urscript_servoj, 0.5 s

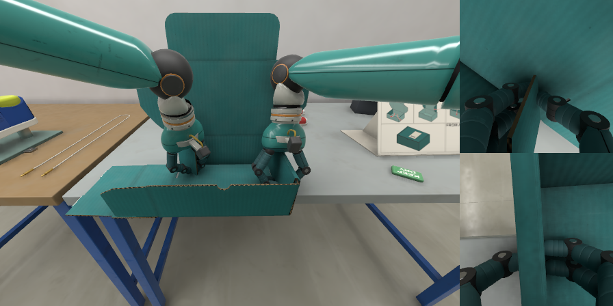R joints 70 26 -59 59 76 -95 -48, 491 -114 789, -26 0 -97, 0 100 0, 8, tips 0 -11 127, 12 13 130, -12 15 129. L joints 80 37 -85 82 65 -66 19, 548 101 799, 28 3 -96, -62 77 -15, 0, tips 0 7 143, 12 -8 144, -12 -7 145. Torso joints 482. Base. Head 0 32. Camera 195 0 1060, 85 0 -52, 0 -100 0
servoj([1.2196, 0.4610, -1.0337, 1.0269, 1.3254, -1.6556, -0.8357]) # right
rq_move(239) # right
set_thumb([0.000, -0.011, 0.127]) # right
set_index([0.012, 0.013, 0.130]) # right
set_middle([-0.012, 0.015, 0.129]) # right
servoj([1.4046, 0.6427, -1.4865, 1.4232, 1.1402, -1.1572, 0.3278]) # left
rq_move(255) # left
set_thumb([0.000, 0.007, 0.143]) # left
set_index([0.012, -0.008, 0.144]) # left
set_middle([-0.012, -0.007, 0.145]) # left
set_torso([0.482])
set_base([0.000, 0.000, 0.0000])
set_head([0.0005, 0.5514])

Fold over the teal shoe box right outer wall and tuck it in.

servoj([1.2225, 0.4421, -1.0417, 0.9856, 1.3155, -1.6425, -0.8582]) # right
rq_move(255) # right
set_thumb([0.000, -0.008, 0.126]) # right
set_index([0.012, 0.007, 0.128]) # right
set_middle([-0.012, 0.014, 0.129]) # right
servoj([1.3963, 0.6265, -1.4975, 1.3961, 1.1329, -1.1466, 0.3169]) # left
rq_move(254) # left
set_thumb([0.000, -0.004, 0.138]) # left
set_index([0.012, 0.003, 0.142]) # left
set_middle([-0.012, 0.004, 0.141]) # left
set_torso([0.479])
set_base([0.000, 0.000, -0.0001])
